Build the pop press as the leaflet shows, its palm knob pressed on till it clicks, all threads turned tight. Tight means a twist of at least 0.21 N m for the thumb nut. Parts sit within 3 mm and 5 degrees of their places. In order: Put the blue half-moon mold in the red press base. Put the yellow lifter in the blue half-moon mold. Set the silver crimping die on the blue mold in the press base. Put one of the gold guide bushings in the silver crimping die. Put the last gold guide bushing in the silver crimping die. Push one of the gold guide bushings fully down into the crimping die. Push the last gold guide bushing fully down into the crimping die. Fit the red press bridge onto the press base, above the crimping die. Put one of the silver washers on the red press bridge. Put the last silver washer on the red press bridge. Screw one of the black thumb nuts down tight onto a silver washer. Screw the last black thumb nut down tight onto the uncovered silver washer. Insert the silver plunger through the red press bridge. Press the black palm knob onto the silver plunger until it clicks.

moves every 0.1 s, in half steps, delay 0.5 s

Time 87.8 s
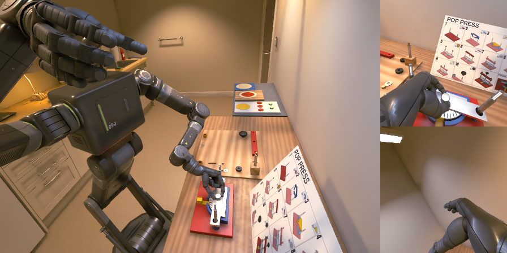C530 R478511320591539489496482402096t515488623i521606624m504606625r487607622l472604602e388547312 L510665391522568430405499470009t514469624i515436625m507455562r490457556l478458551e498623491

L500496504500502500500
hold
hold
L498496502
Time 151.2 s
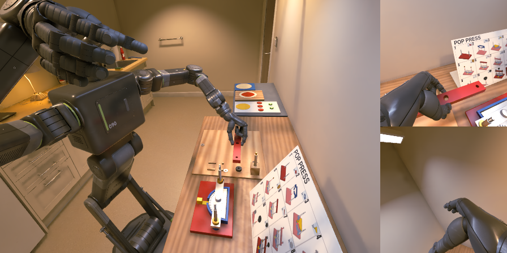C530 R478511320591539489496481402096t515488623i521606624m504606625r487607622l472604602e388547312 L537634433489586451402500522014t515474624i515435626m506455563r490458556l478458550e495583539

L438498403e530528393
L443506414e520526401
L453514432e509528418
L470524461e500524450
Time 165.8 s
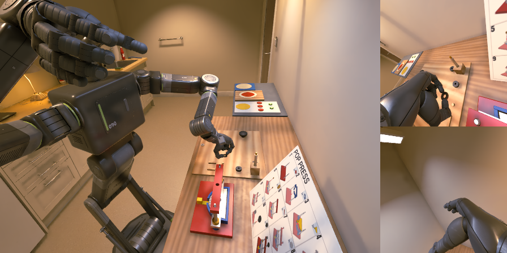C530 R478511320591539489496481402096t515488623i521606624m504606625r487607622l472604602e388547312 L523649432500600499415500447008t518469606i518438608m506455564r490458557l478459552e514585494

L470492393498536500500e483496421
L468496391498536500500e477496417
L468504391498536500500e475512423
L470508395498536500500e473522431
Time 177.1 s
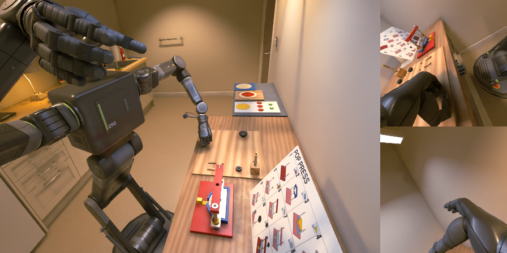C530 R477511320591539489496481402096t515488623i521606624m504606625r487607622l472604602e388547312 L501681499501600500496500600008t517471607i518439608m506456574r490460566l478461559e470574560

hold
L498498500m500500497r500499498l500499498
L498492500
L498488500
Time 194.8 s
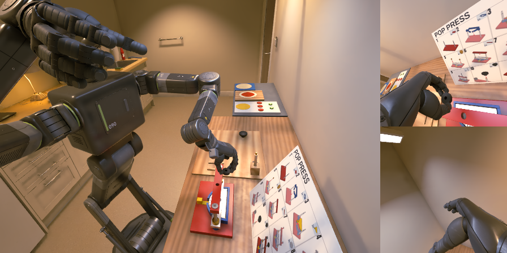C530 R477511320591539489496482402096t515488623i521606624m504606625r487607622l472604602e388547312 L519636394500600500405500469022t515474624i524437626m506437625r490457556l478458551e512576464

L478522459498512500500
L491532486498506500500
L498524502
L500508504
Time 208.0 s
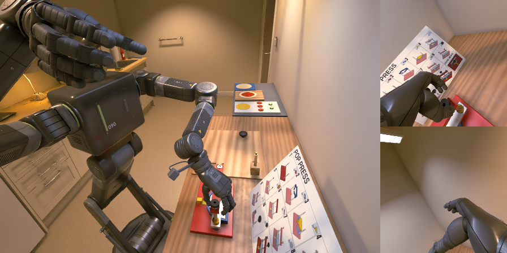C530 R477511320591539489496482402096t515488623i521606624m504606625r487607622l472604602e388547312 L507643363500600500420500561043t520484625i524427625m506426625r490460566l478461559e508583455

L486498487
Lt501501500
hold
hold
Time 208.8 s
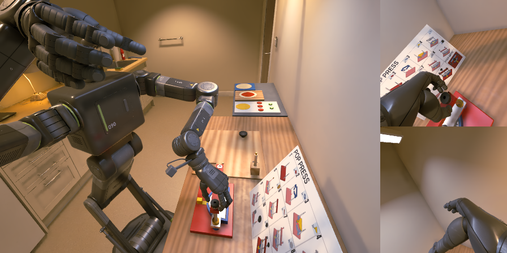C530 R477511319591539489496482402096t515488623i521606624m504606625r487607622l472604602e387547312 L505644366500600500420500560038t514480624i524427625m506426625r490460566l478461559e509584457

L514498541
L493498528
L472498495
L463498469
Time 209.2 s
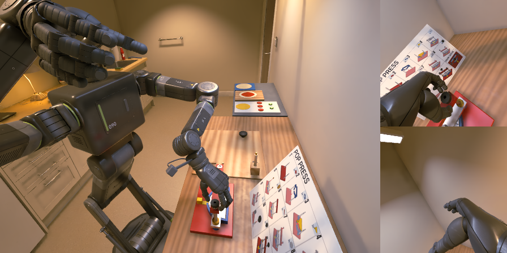C530 R478511320591539489496482402096t515488623i521606624m504606625r487607622l472604602e387547312 L505644366500600500420500560039t515480624i524427625m506426625r490460566l478461559e509584457

L458498450e478502443
L460498448e476502443
L490498454e482498457
L527498469e491498480
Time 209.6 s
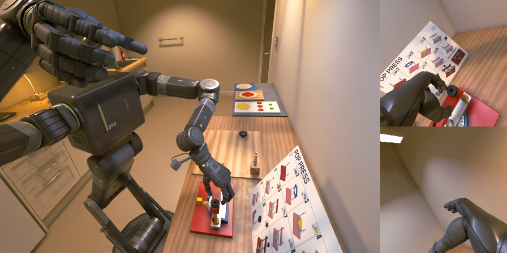C530 R478511320591539489496482402096t515488623i521606624m504606625r487607622l472604602e387547312 L507644372500600500420500560039t515480624i524427625m506426625r490460566l478461559e511583463

L548498498
L543498528
L534498543
L532498549t496498500
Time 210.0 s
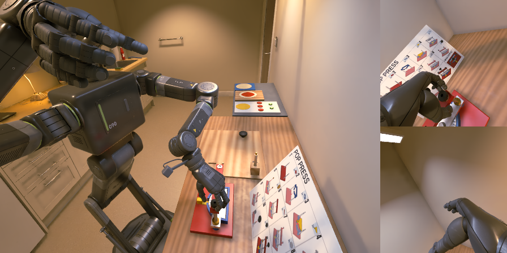C530 R478511320591539489496482402096t515488623i521606624m504606625r487607622l472604602e387547312 L501644364500600500420500560041t515480624i524426625m506423626r490460566l478461559e508584454

L508498550t494494500
L476500545t495493499e511496530
L455498514t499498500
L455496478t501500500
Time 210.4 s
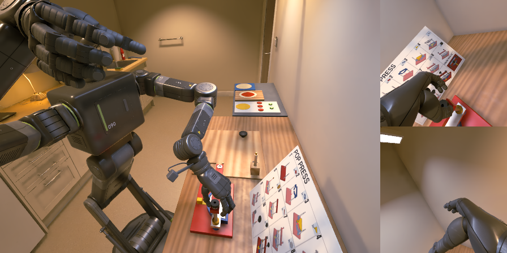C530 R477511320591539489496482402096t515488623i521606624m504606625r487607622l472604602e387547312 L507644362500600500420500561041t519482624i524427625m506426625r490460566l478461559e508583454

L456498454
L460500448
L492498456
L527498467
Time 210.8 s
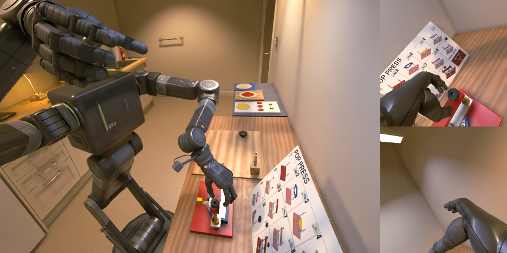C530 R478511320591539489496482402096t515488623i521606624m504606625r487607622l472604602e387547312 L508644371500600500420500560039t514480624i524427625m506426625r490460566l478461559e511583462

L548498498e504492504
L541498526
L534498543
L532498551
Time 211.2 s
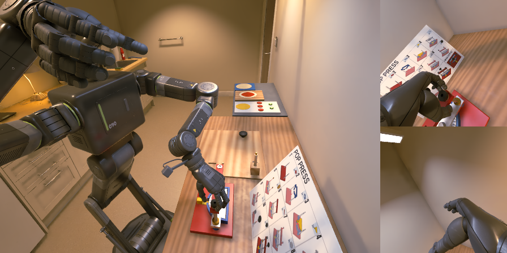C530 R478511320591539489496482402096t515488623i521606624m504606625r487607622l472604602e387547312 L501644365500600500420500560040t515480624i524426625m506423626r490460566l478461559e508584454

L510498552t493495499
L478498547t495494499
L455498512t499498500
L455498476t501500500e487500463
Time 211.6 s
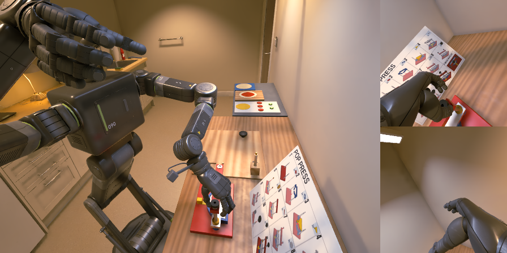C530 R477511320591539489496482402096t515488623i521606624m504606625r487607622l472604602e387547312 L506644362500600500420500561040t519481625i524427625m506426625r490460566l478461559e508583454

L456498452e478500441
L460498450e478502447
L492498456e482502459
L529498469e491498480
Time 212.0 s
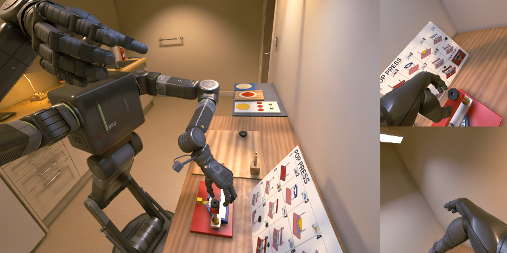C530 R478511320591539489496482402096t515488623i521606624m504606625r487607622l472604602e388547312 L508644371500600500420500560039t514480624i524427625m506426625r490460566l478461559e511584462

L548498498
L541498526
L534498543
L532498551
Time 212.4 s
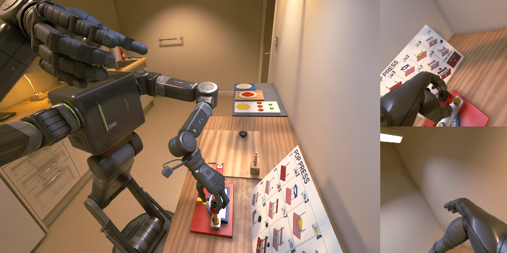C530 R478511319591539489496482402096t515488623i521606624m504606625r487607622l472604602e387547312 L501644365500600500420500560041t515480624i524426625m506423626r490460566l478461559e508584454

L510498554t492495500
L478498547t494493499
L457498514t499498500e498498494
L455498476t501500500e487498463
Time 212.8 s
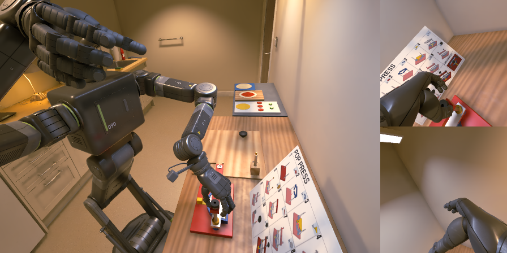C530 R477511320591539489496482402096t515488623i521606624m504606625r487607622l472604602e388547312 L506644362500600500420500561040t519482624i524427625m506426625r490460566l478461559e508584454

L456498452e480502447
L456500450e478504447
L479498465
L509496486
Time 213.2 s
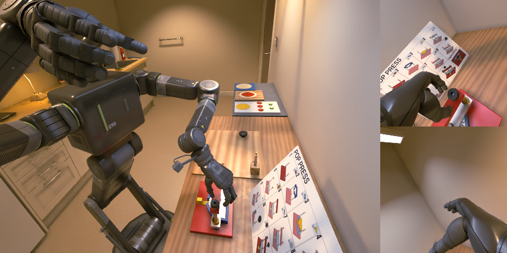C530 R478511320591539489496481402096t515488623i521606624m504606625r487607622l472604602e388547312 L508644371500600500420500560039t514480624i524427625m506426625r490460566l478461559e511584462

L530496513
L531498531
L521500527
L508498512
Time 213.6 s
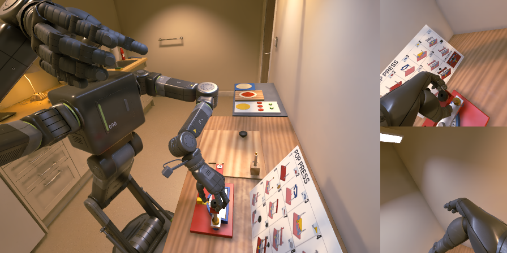C530 R478512319591539489496482402096t515488623i521606624m504606625r487607622l472604602e387547312 L501644365500600500420500560040t515480624i524426625m506423626r490460566l478461559e508584454

hold
hold
hold
Lt500495500i500504500m500505500
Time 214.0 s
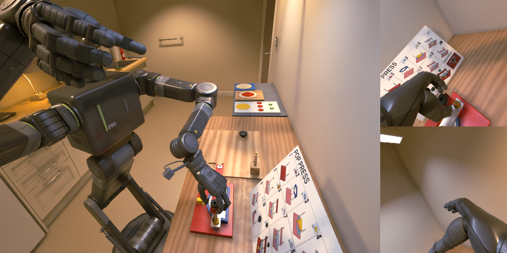C530 R477511320591539489496482402096t515488623i521606624m504606625r487607622l472604602e388547312 L504644365500600500420500560038t515480624i524427625m506426625r490460566l478461559e508584456

L502496504
Li500504500m500505500
Lt500496500i500504500m500505500
Lt500496500i500504500m500505500
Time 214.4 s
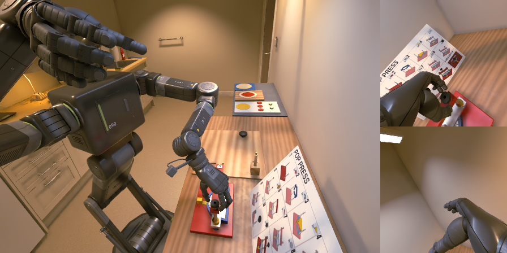C530 R477511319591539489496482402096t515488623i521606624m504606625r487607622l472604602e387547312 L505644366500600500420500560038t515480624i524427625m506426625r490460566l478461559e509584457

Lt500496500i500504500m500505500
Lt500501500i500505500m500500499
Lt501490498i499504499m500505498r500500499l501500500
L498498504500508500500t503472490i498511496m499513494r500500497l501500498
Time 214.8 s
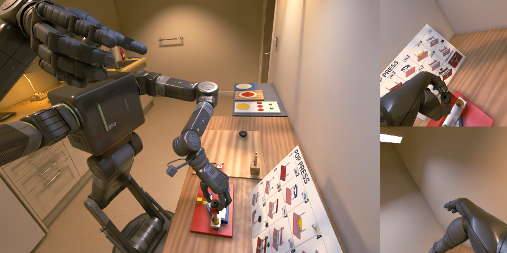C530 R478511320591539489496482402096t515488623i521606624m504606625r487607622l472604602e387547312 L505644366500600500420500560029t515475624i524430625m506431625r490460566l478461559e509584457

L498498504500518500500t504465486i498515494m499516493
L500498504500536500500t504468487r500500497l501500497
L500496502500550500500t504468487i498516495m500516493r500500497e513488533
L500496502498560500500t503466486i497517495m500517493r500500497l500500498
L498496502498562502500t501462482i497519493m500518492r500500497l500500498
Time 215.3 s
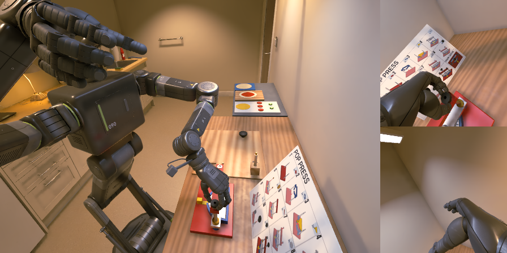C530 R477511320591539489496482402096t515488623i521606624m504606625r487607622l472604602e387547312 L505644366500600500420500560024t515474625i524435626m506435625r490460566l478461559e509584457

L496498502500562502500t501459479i497522492m500519491r500500497l500500498
L496498500500558500500t500457477i497524490m500520490l500499498
L496498500500538500500r500499497l500499498e504488508
Ll500499498
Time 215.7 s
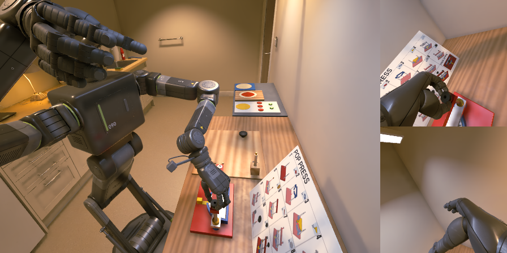C530 R477511320591539489496482402096t515488623i521606624m504606625r487607622l472604602e387547312 L505644366500600501435500576020t518471624i524435625m505436625r490460562l479460556e510583461

L496496502500504500500
Lt497458477r500499499l500499499
hold
L494498502500514500500t496458477r499499499
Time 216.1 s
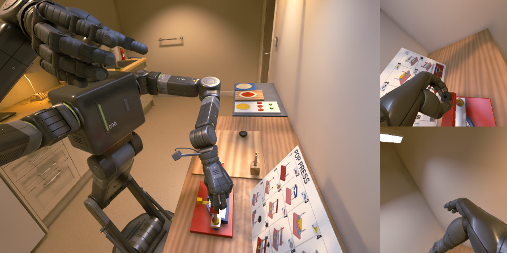C530 R478511320591539489496482402096t515488623i521606624m504606625r487607622l472604602e387547312 L506644366500600500470500595020t520470624i523434625m505437625r490460559l479460553e512581466

L494498502500536500500
L496498502500554500500
L496498502500562500500t495458477r500499499
L494498502500550500500
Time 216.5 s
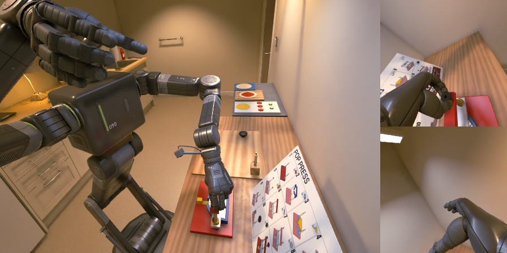C530 R478511320591539489496482402096t515488623i521606624m504606625r487607622l472604602e387547312 L506644366500600500477500597020t520470624i522434625m505438625r490459557l478459551e513580467

L494496502500530500500t493458478
hold
hold
hold
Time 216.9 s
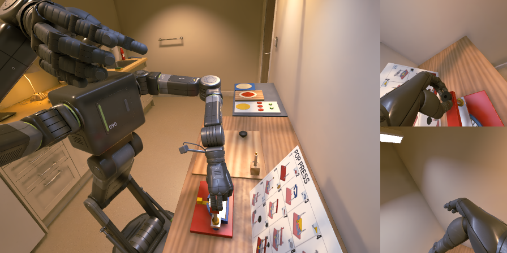C530 R478511320591539489496482402096t515488623i521606624m504606625r487607622l472604602e387547312 L506644366500600500501500600020t520470624i521434625m505438625r490458556l478458551e513580467

L494498502500526500500t492458477
L494498502500544500500
L494496502500540500500
hold
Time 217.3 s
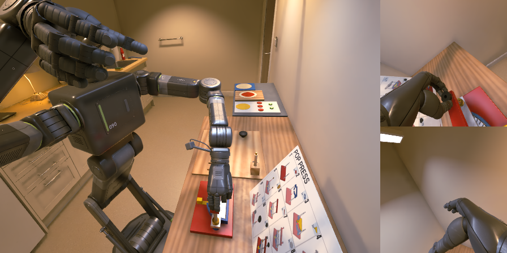C530 R478511320591539489496482402096t515488623i521606624m504606625r487607622l472604602e387547312 L506644366500600500518500598020t520470624i521434625m505438625r490457556l478458551e512583467

hold
hold
Lt494466485i500519493m500514494
Lt496488496i501506498m500505498
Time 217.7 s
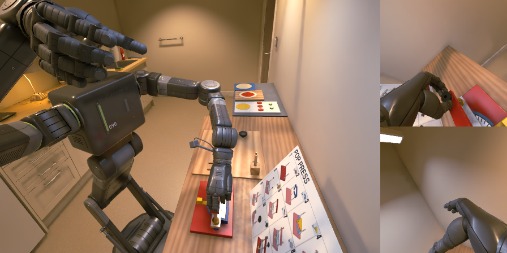C530 R478511320591539489496482402096t515488623i521606624m504606625r487607622l472604602e387547312 L506644366500600500534500594020t520470624i521434625m505438625r490457556l478458551e512585465

Lt500501500i499500500m500499500
Lt499501500i499499500
Lt499501500i499498500m501498500
Lt499501500i500497500m500498500
Lt498505499i500494500m500494499r500501501l500501501
Lt496510500i501491500m501488500r500501502l500500503
Lt495508500i502494500m501490500r500500505l500501503
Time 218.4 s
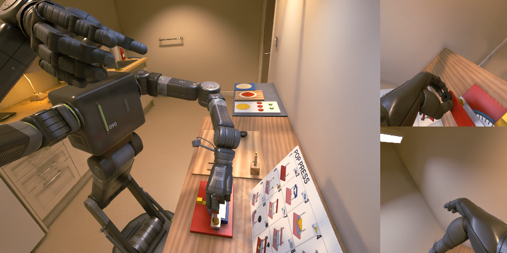C530 R478511320591539489496482402096t515488623i521606624m504606625r487607622l472604602e387547312 L506644366500600499538500592022t522472624i522433625m505438625r490457556l478458551e511586464

Lt496504500i502498500m501495500r500501504l501502506
Lt498500500r500501507
Lt499499500l500500503
Lr500501503l500500502
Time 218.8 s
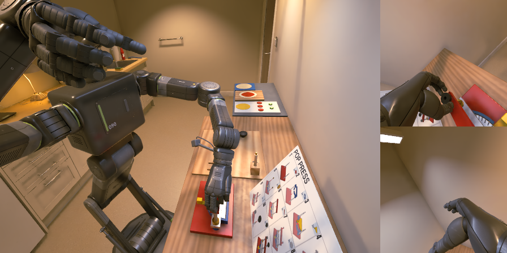C530 R477511320591539489496482402096t515488623i521606624m504606625r487607622l472604602e387547312 L505644366500600500539500592029t521475624i521430625m505434625r490458556l478459551e511586464

Lr500500502
hold
L500490504r500500501l501500501
L500480504
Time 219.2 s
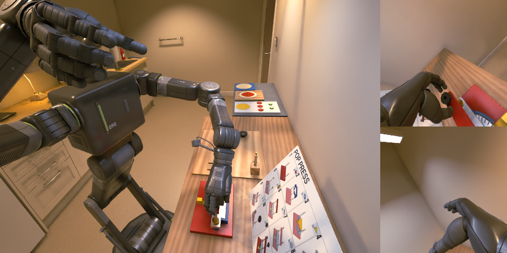C530 R478511320591539489496482402096t515488623i521606624m504606625r487607622l472604602e387547312 L505644366500600500539500592043t516483624i523424625m506424625r490459562l478461557e511586464

L500462502e502478500
L502454504500498500500e504472502
L509454518500492500500e509470518
L521468537500482502500e514474541
L538476558500472500500
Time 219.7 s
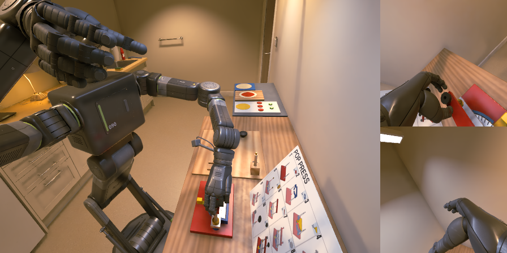C530 R477511320591539489496482402096t515488623i521606624m504606625r487607622l472604602e387547312 L505643366500600500539500592043t516482624i523424625m506424625r490460566l478461559e511586464

L547484570500464500500
L553490580500462500500
L555494580500460500500
L555496580500460500500
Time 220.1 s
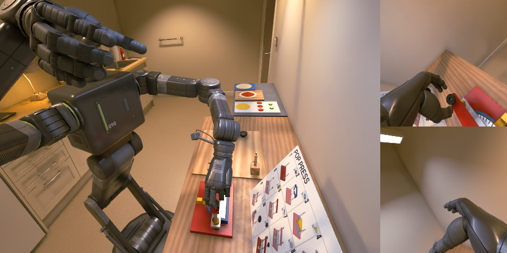C530 R477511319591539489496482402096t515488623i521606624m504606625r487607622l472604602e387547312 L506636367500600500537500593043t516482624i523424625m506424625r490460566l479461560e512581466

L553498580500460500500e497484578
Re500498500 L555500580500462500500e495486576
L555502580500462500500e491490572
L555510582502460500500e489498568
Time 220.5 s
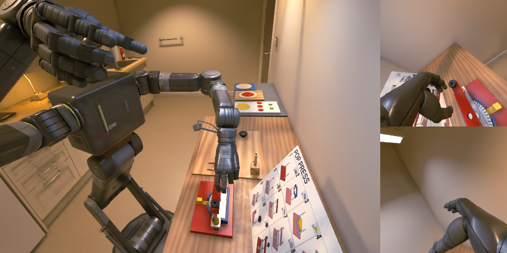C530 R478511320591539489496482402096t515488623i521606624m504606625r487607622l472604602e388547312 L514633379500600500516500599043t516482624i524424625m506424625r490460566l479461560e515577480

L555500580500460500500e488492564
L555506580500460500500
L553508580500462500500
L555508580500460500500
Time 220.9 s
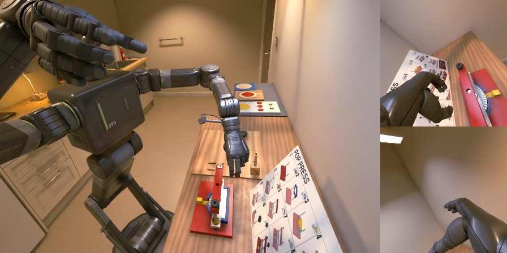C530 R477511320591539489496481402096t515488623i521606624m504606625r487607622l472604602e387546312 L526632395500600499489501599043t516482624i524424625m506424625r490460566l479461560e515574496

L553514580500460500500
L553516578500460500500
L553518580502460500500e482500539
L551522576502460500500
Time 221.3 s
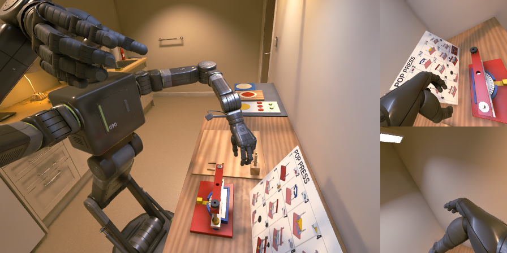C530 R478512320591539489496482402096t515488623i521606624m504606625r487607622l472604602e388548312 L536634410500600500463500593043t516482624i524424625m506424625r490460566l479461560e512573509

L551526574502460498500
L547538572500460498500
L544542564500464498500
L530552545500470500500
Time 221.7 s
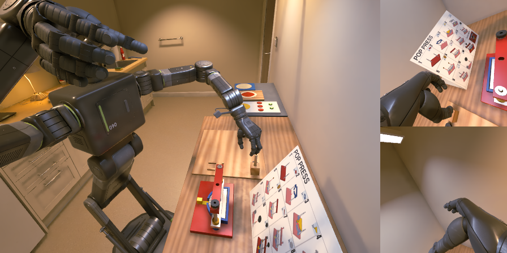C530 R478511320591539489496482402096t515488623i521606624m504606625r487607622l472604602e388547312 L548637426500600499439500579043t516482624i523424625m506424625r490460566l479461560e509575519

L517558525500478500500
L504564508500488500500
L500564504e507520482
L498560500
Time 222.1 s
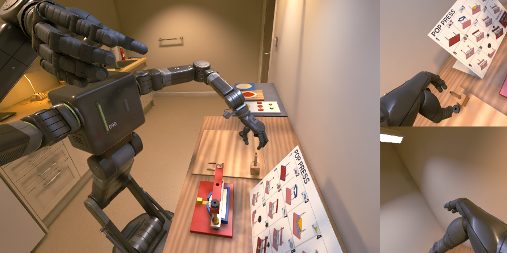C530 R478511320591539489496481402096t515488623i521606624m504606625r487607622l472604602e387547312 L558642441500600500420500560043t516482624i524424625m506424625r490460566l479461560e506576525

L498556500
L496536500
hold
hold
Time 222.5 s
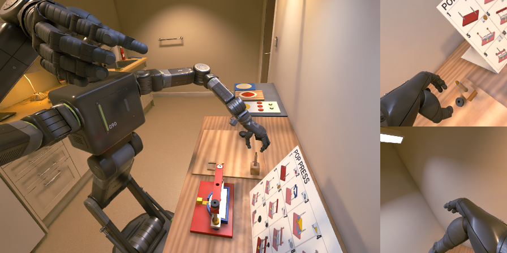C530 R478511320591539489496481402096t515488623i521606624m504606625r487607622l472604602e387547312 L563654447499600500411500546043t516482624i524424625m506424625r490460566l479461560e505581525

hold
hold
hold
hold
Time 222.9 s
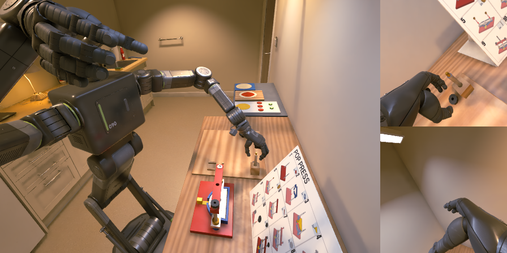C530 R478511320591539489496481402096t515488623i521606624m504606625r487607622l472604602e387547312 L562665447499600500411499546043t516482624i524424625m506424625r490460566l479461560e506585522

hold
L500522496
L500544494
L500552496
L500538500
L500522500
hold
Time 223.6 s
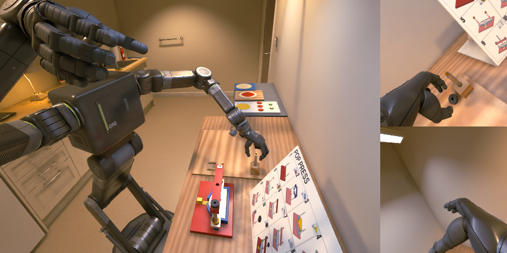C530 R478511320591539489496482402096t515488623i521606624m504606625r487607622l472604602e387547312 L562665447500600500411500546043t516482624i524424625m506424625r490460566l479461560e506585522

L498498500
hold
hold
Lt499495500i500505500m500504500
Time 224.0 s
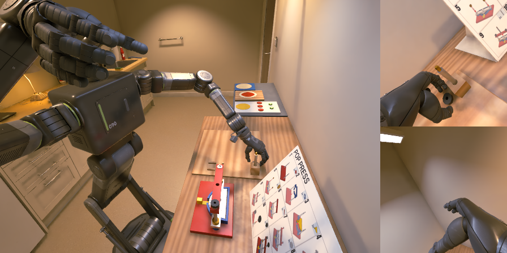C530 R478511320591539489496482402096t515488623i521606624m504606625r487607622l472604602e387547312 L563674446500600500411500546043t516482624i523424625m506424625r490460566l479461560e507589519

hold
Li500505500m500504500
Lt500496500i500505500m500504500
Li500505500m500504500
Lt500496500i500505500m500504501
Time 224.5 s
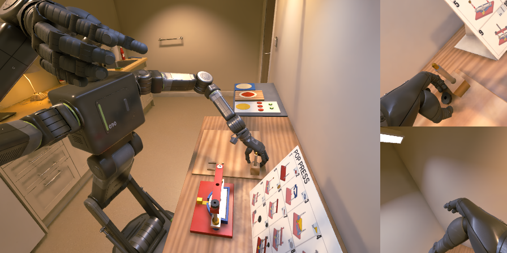C530 R478511320591539489496481402096t515488623i521606624m504606625r487607622l472604602e387547312 L563675446500600500411500546042t516482624i524425625m506425625r490460566l479461560e507590519

Lt500496500i500505500m500504501
Lt500501500i500501500m500504500
Lm500506500
Lt501496499i500503499m500501499
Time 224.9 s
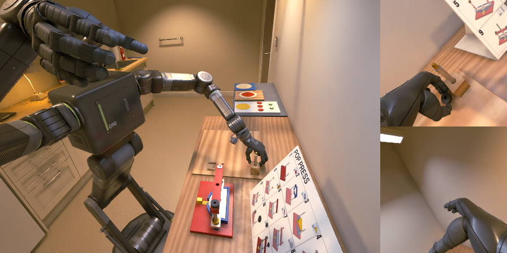C530 R478511320591539489496482402096t515488623i521606624m504606625r487607622l472604602e387547312 L563675446500600500411500546030t515476624i524432625m506430625r490460566l479461560e507590519

Lt501489498i500505499m500502499r500500498l500500498
Lt501487498i499505499r500500497
Lt500489498i499505499m500503499r500500497l501500497
Li499506498m500504498r500500497
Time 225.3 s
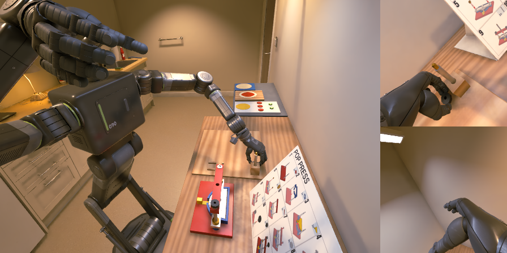C530 R478511320591539489496482402096t515488623i521606624m504606625r487607622l472604602e387547312 L563675446500600500411500546026t515476625i524435626m506435626r490460566l479461560e507590519

Lm500505498r500500497l501499497
Lr500500497
Lt501490498r500500497l500500498
Lr500500497l500500498
